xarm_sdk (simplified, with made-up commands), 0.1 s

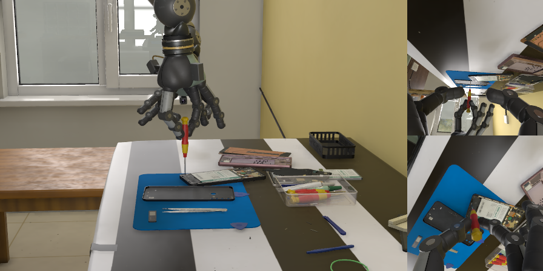R 335 68 806, 7 4 -100, 74 66 8, 6, tips 0 -13 144, 23 78 145, 0 10 146, -23 78 145. L 347 263 785, 0 -71 -70, 100 0 0, 29, tips 0 25 129, 23 -102 129, 0 -22 131, -23 -103 129. Base. Camera 307 -1061 1051, 6 97 -22, 100 -6 0
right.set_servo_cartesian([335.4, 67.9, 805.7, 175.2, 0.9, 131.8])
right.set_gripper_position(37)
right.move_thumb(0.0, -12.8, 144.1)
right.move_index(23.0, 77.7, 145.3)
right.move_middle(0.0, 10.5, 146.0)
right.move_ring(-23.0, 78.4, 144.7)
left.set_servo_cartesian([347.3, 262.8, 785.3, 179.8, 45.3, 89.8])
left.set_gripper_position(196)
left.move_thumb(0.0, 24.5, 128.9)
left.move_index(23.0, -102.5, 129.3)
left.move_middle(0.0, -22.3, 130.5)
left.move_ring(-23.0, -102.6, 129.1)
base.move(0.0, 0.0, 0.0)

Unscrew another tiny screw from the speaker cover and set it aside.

right.set_servo_cartesian([335.8, 67.5, 800.0, 175.2, 1.0, 131.9])
right.set_gripper_position(0)
right.move_thumb(0.0, 6.0, 135.3)
right.move_index(23.0, 77.7, 144.5)
right.move_middle(0.0, -19.0, 129.8)
right.move_ring(-23.0, 78.1, 144.8)
left.set_servo_cartesian([347.5, 262.9, 785.5, 179.8, 45.2, 89.8])
left.set_gripper_position(197)
left.move_thumb(0.0, 25.2, 128.9)
left.move_index(23.0, -102.1, 129.5)
left.move_middle(0.0, -22.2, 130.5)
left.move_ring(-23.0, -102.0, 129.6)
